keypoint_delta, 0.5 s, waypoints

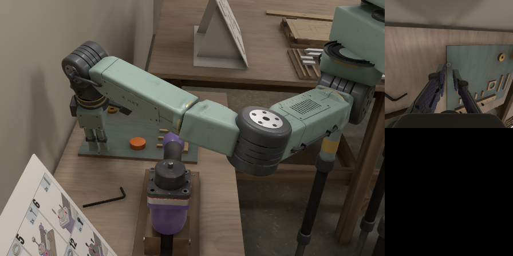R -178 606 913, 1 94 34, 3 -34 94, 17. Camera 666, 3 52 85, 100 -6 0

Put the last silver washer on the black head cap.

R500539511499500501499500501
